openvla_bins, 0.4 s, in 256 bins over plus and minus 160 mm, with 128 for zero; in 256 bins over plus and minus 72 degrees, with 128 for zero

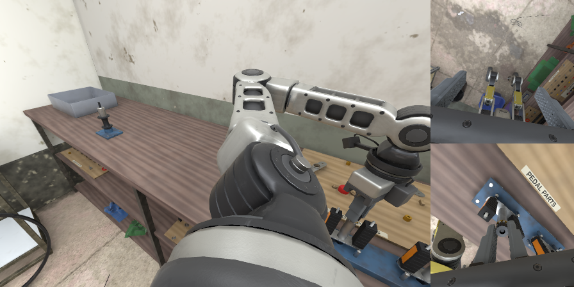R 312 153 381, -1 85 53, 93 -19 32, 18. L -426 129 -19, 0 85 52, 27 -50 82, 110. Base. Head -74 32. Camera 457, 0 -85 -52

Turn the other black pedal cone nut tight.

128 128 128 128 154 143 19 128 128 128 128 128 128 255 128 128 128 128 128
